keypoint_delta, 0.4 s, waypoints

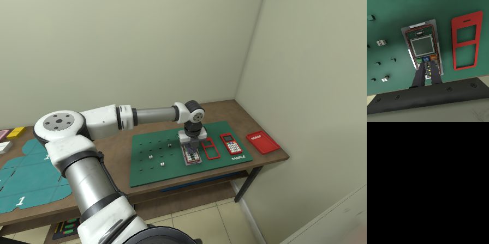R 38 521 397, 0 100 -1, 97 0 23, 14. Base. Camera 569, 0 66 76, 100 0 0

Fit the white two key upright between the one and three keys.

R500501500486500496515500503 B500500500
